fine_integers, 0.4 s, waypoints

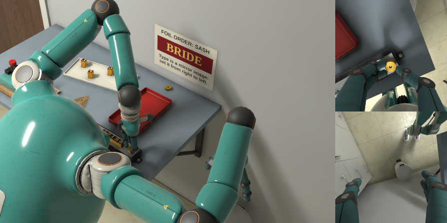R 351 -396 220, 0 0 -100, 0 100 0, 126, tips 0 -75 146, 12 74 147, -12 74 147. L 278 -4 57, -1 0 -100, -28 -96 0, 18, tips 0 19 146, 12 -18 147, -12 -15 146. Base. Camera -277 -888 1207, 46 57 -68, 79 -61 3
35117,-39563,22001,-5,-31383,5,12610,0,-7490,14558,1151,7365,14673,-1152,7365,14673,27828,-378,5676,-31065,4520,172,1788,0,1855,14582,1151,-1765,14696,-1152,-1521,14635,0,0,0

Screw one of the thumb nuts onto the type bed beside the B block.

35114,-39592,22012,-4,-31385,5,12610,0,-7487,14559,1152,7361,14675,-1151,7361,14675,27903,-419,5970,-31019,-4502,145,2229,0,1970,14575,1151,-1870,14686,-1151,-1789,14620,10,-20,-1
